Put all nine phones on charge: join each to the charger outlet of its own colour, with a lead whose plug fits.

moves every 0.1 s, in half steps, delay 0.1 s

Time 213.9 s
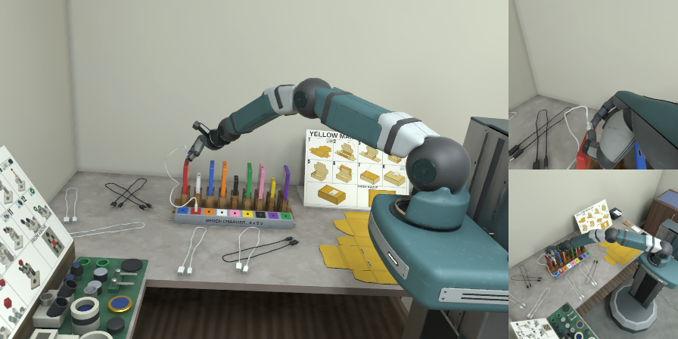C521 R457631599439579501497496600002t516534607i518557610m506545563e543552510

R496490499487508504500
R491492498483512507500
R489500497483512505500
R491504498488508503500i505478483
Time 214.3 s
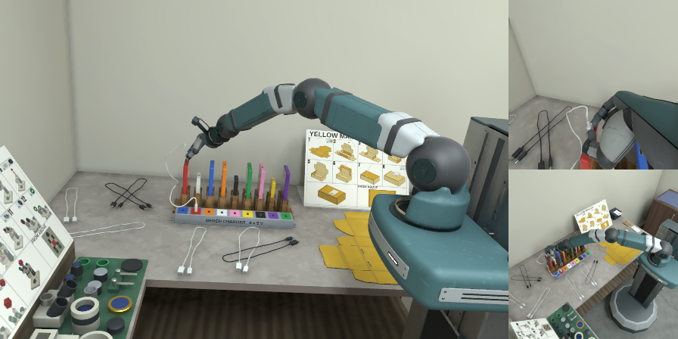C521 R456630599437577498502505600002t516534607i518557610m506545563e542552510

R498504499
R500504500
R500508500
hold
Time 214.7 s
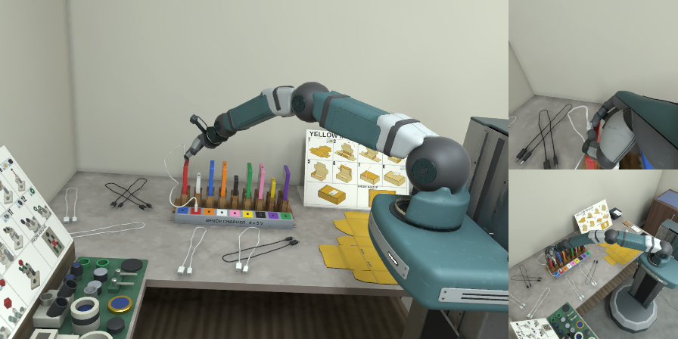C521 R455631599435576496506510599002t517534607i519557610m506545563e542555510

hold
hold
hold
R502502499
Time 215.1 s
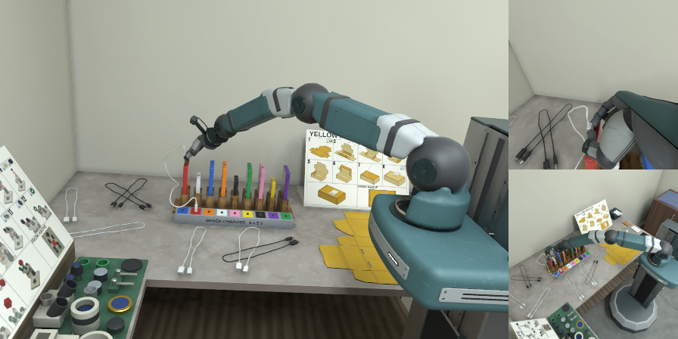C521 R455631599435576496506510599002t517534607i519557610m506545563e542555510

R504504501
R506504500t503520487
R506504500
R506504500
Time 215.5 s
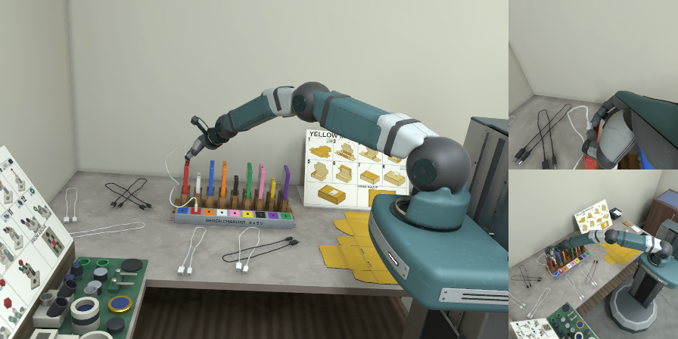C521 R456631599435576497506509599002t517534607i519557609m506545563e542554510

R506504500
hold
hold
hold
hold
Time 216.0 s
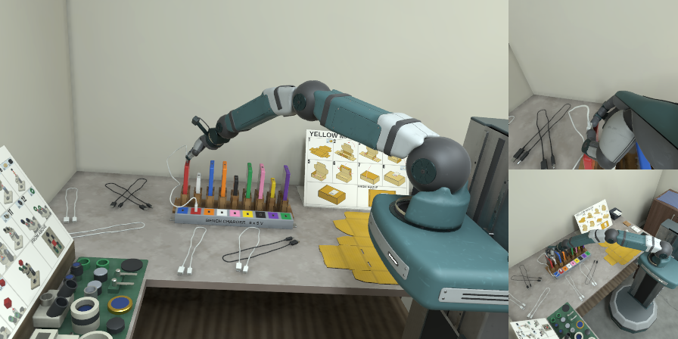C521 R457631599435576497506509599002t517534607i519557609m506545563e543553510

R501504504
R502504506500502500500
R502504506
hold
hold
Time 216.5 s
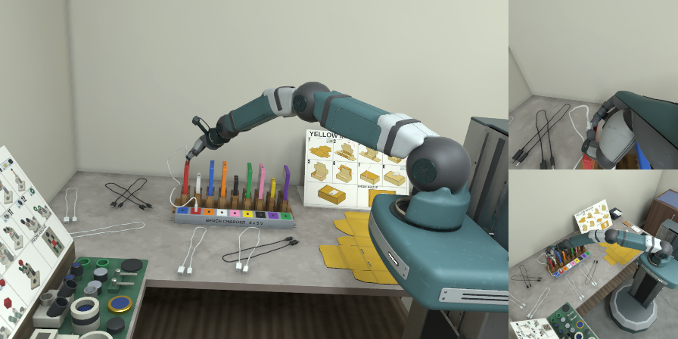C521 R457632600435576497507509599002t517534607i519557609m506545563e543554511

hold
R500500500
R500498500502498499500
R500498500
hold
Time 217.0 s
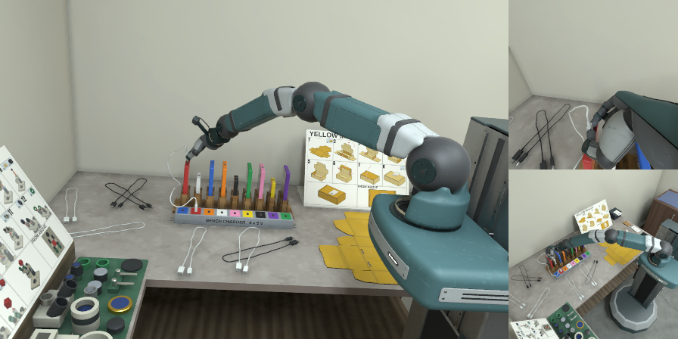C521 R457632600435576497506509599002t517534607i519557609m506545563e543554511

hold
R500498500
hold
R500498500
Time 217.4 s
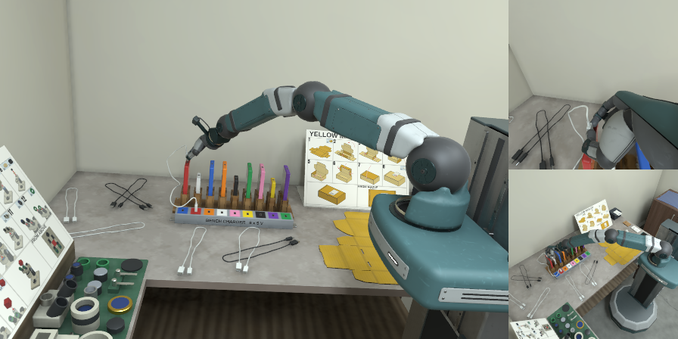C521 R457631600435576497506509599002t517534607i519557609m506545563e543554511

R500498500
hold
hold
hold
R500496500
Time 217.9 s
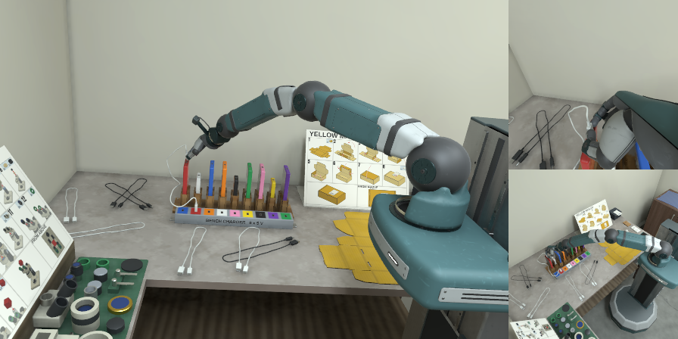C521 R457631600435576497506509599002t517534607i519557609m506545563e543554511

R498492499
R493494498
R491500498500498500500
R496506499
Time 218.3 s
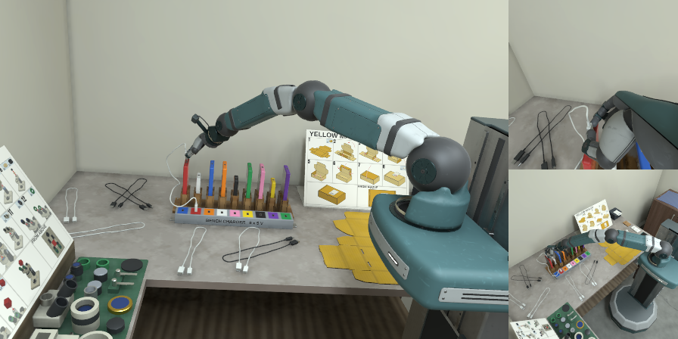C521 R456630600435576497506509599002t517534607i519557609m506545563e542553510

R498508499
R500506500
hold
hold
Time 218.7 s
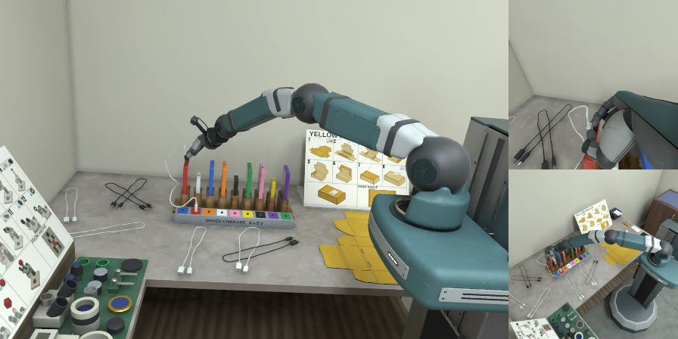C521 R455631600436576497505508600002t517534607i519557609m506545563e542555510

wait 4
R499502498
hold
Rt504520488i505478482
hold
R502500499
R502500501500500500500
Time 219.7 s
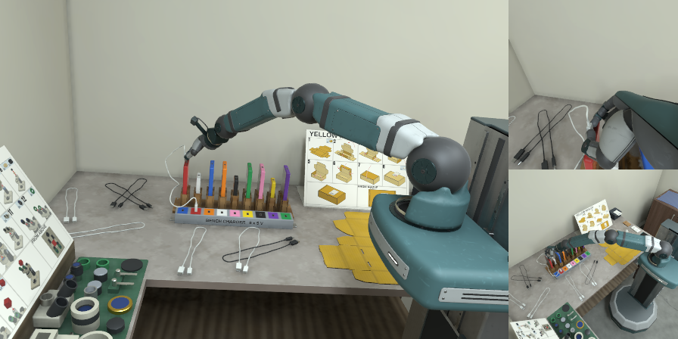C521 R455632599435576497505508600002t518534607i519557609m506545563e542555510

R504500501t501522486
R504500501
R506500500
hold
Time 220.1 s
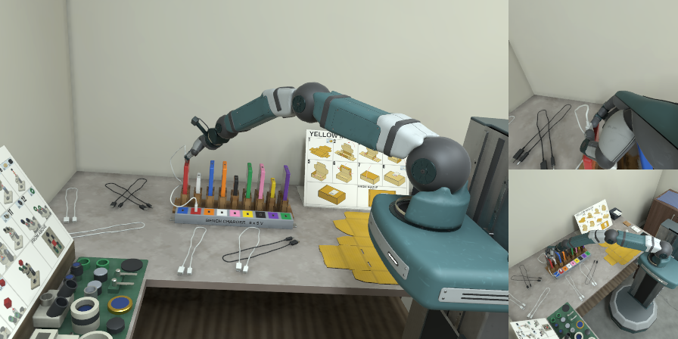C521 R456632600436576497505508600002t519533608i518556609m506545563e542555510

R504500501500500500500
hold
hold
hold
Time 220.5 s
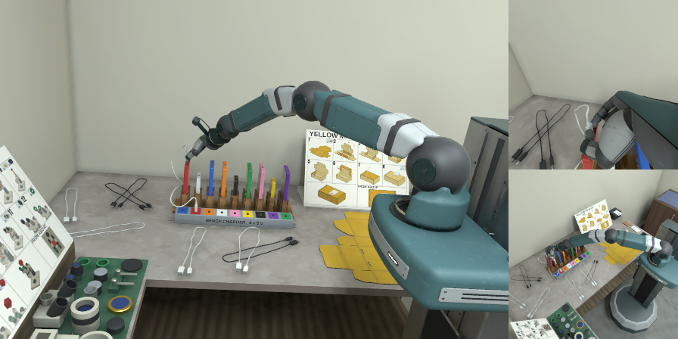C521 R457632600436576497506508600002t519533608i518556609m506545563e543554510

hold
hold
R501502502
hold
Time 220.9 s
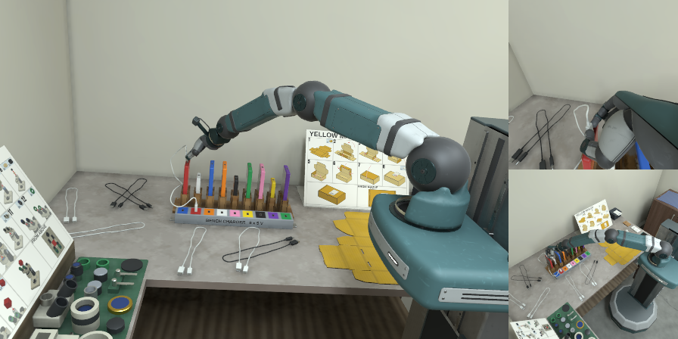C521 R457632600436576497506508600002t519533608i518556609m506545563e543554511

R501502504
hold
R501502502
hold
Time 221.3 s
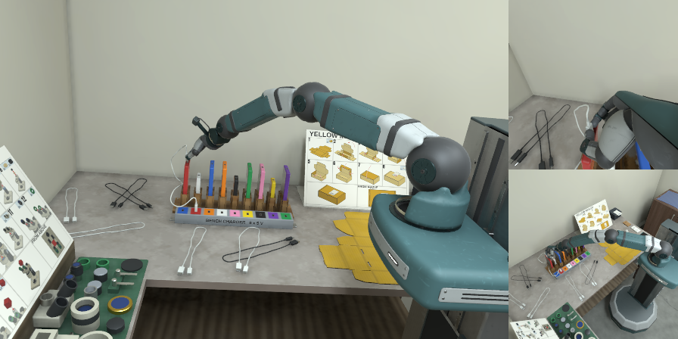C521 R457632600436576497506508600002t519533608i518556609m506545563e543554511

hold
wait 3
R501502502
R499502504i505480484
hold
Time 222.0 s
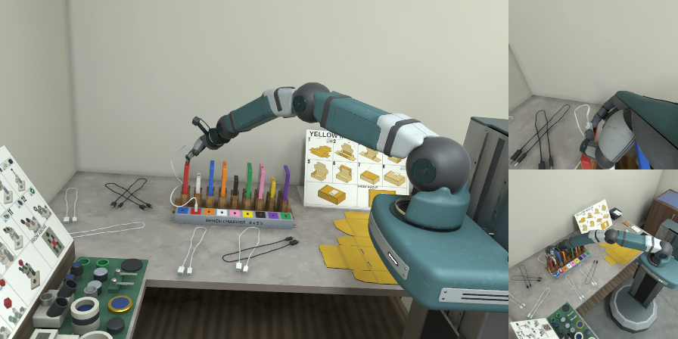C521 R457632600436577497506508600002t519533608i519556608m506545563e543555511

hold
hold
hold
hold
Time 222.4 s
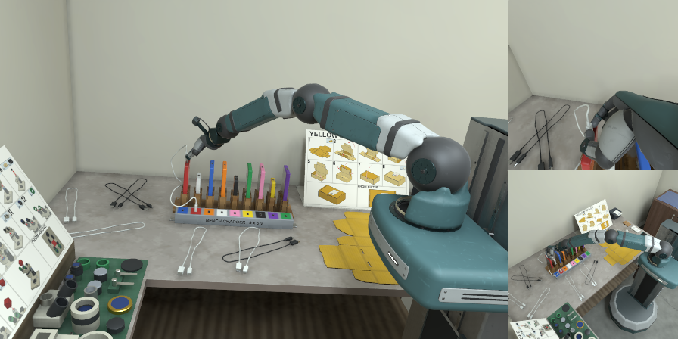C521 R457632601436577497506508600002t519533608i518556608m506545563e543555511

hold
R499500498504496499500
R499502496507492496500
R499502496509490495500
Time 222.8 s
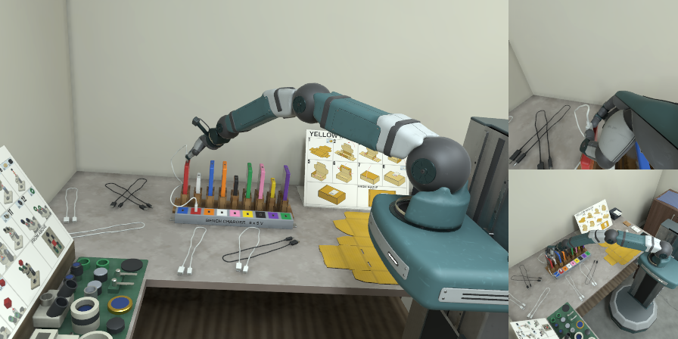C521 R457632600436577498504506600002t519533608i518556608m506545563e543555511

R501502496511490495500
R501502496511492495500
R501502496510492497500
R501502498506496498500
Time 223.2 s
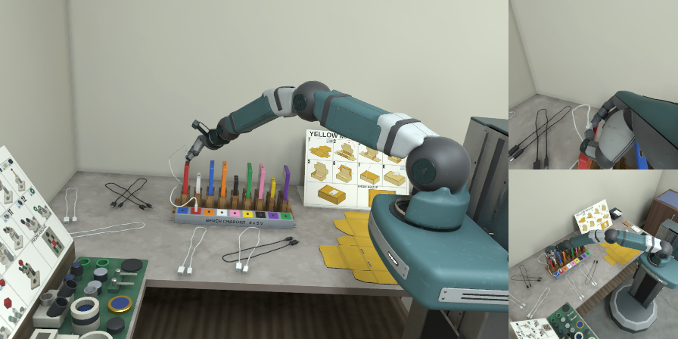C521 R457632600439580500497498600002t519533608i519556608m506545563e543554511

R501502498502498499500
hold
Rt500522485
hold
R502504499499500498500
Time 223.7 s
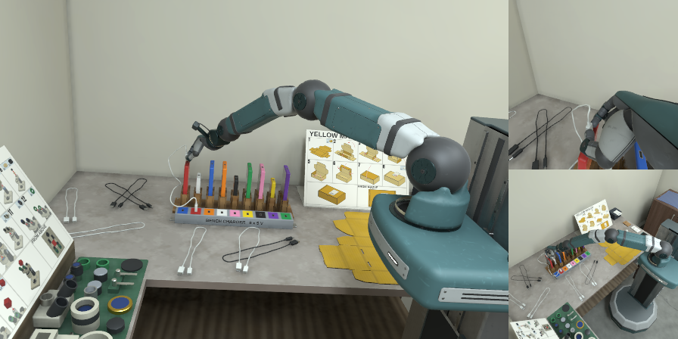C521 R457632600440580501496496600002t519533608i519556608m506545563e543553510

R502504499499498498500
R504504499501498496500
R502504499500496494500
R502506499499500498500
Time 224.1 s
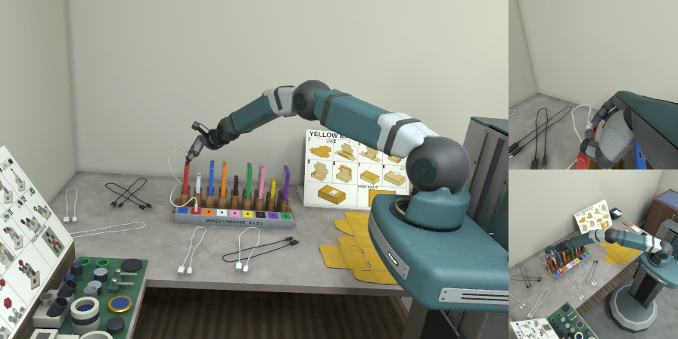C521 R457632600441581500494496600002t519533608i518556608m506545563e543553510

R504508499499502502500
R504508499499502502500
R502506499
hold
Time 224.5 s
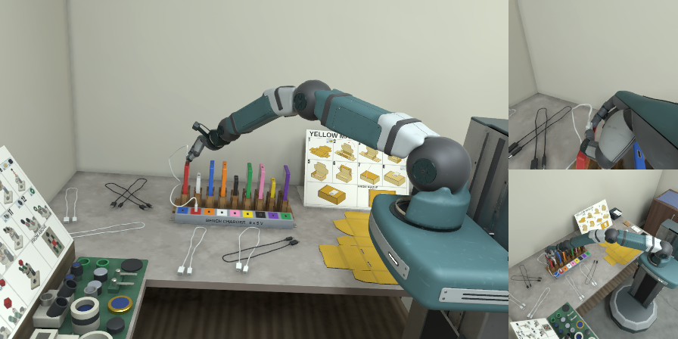C521 R457632600441580500495496600002t519533608i518556608m506545563e543553510

hold
hold
R500506500500496494500t500524483i505478483
R500508500501492489500t500525482i505477482
R500508500501496496500
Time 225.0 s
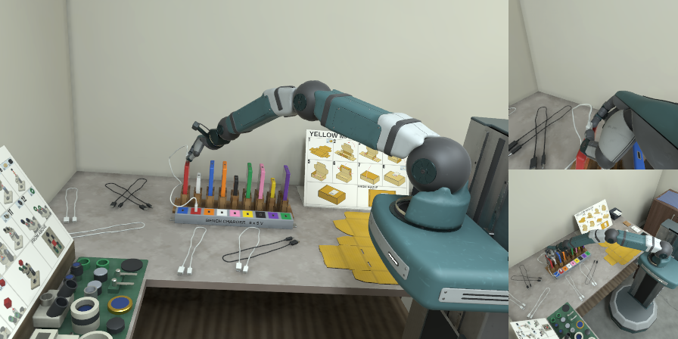C521 R457632600443582500493496600002t519533608i519556608m506545563e543553511

R502510499499502502500
R502512499498500499500
R500512500500496492500
R500514500501496496500
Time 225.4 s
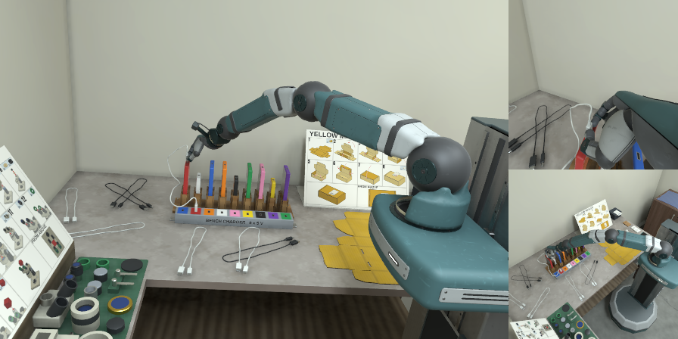C521 R457632600444583499492496600002t518534607i519556609m506545563e543554511

R499514498499502502500
hold
R500516500
hold
